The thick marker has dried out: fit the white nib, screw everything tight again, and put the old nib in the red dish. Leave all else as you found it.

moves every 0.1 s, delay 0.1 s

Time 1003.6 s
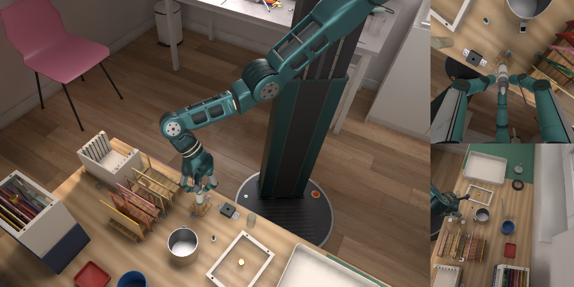C549 R484703380500600500412500548028t500477652i520511652m481511652e527626410

Rt500504500i496498500m504498500
R499500500500502500500
Rt500504500i496498500m504498500
R500499500500502500500t500504500i496498500m504498500
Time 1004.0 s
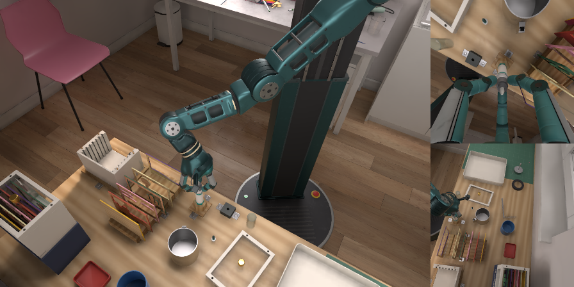C549 R483704380500600500413500549022t500481652i517510652m483510652e527626410

R501500500500504500500t500500501i499500500m501500500
R501500500500518500500t500510495i486492492m514492492
R500500500500533500500t500521488i474485481m526485481
R500501501500545500500t500526484i469482476m531482476
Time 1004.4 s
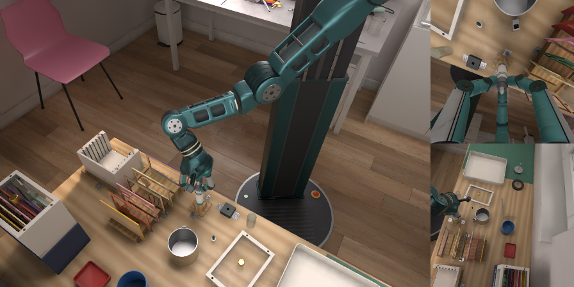C549 R483703380500600500424500565017t500483652i514508652m486508652e529629412

R500500501500552500500i470482476m531482476
R501500500500554500500t500526484i469482475m532482475
R501500500500554500500t500526483i468482474m532481474
R501500500500554501500
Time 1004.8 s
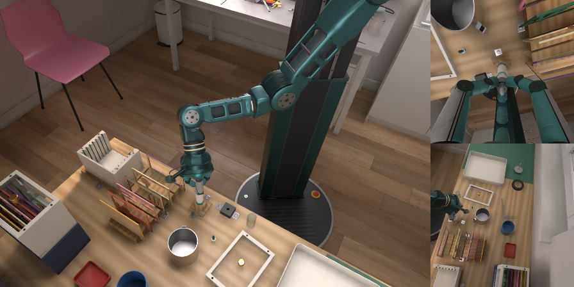C549 R483704380501600500490500600015t500484651i513508651m486508651e542640418

R501500500500555501500
R501500500500554500500
R500500500500551500500
R500500500500533501500
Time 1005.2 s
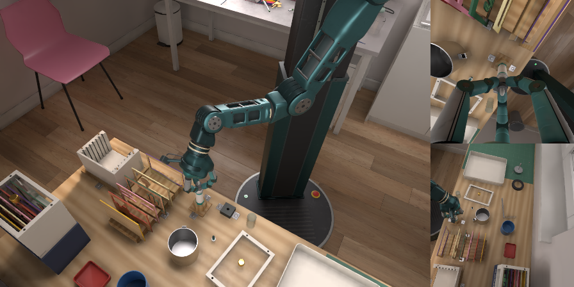C549 R483704380501600500564499577014t500485651i514508651m486508651e554647419

R501500500500513501500
R500500500
hold
Rt500520488i473485480m527484480
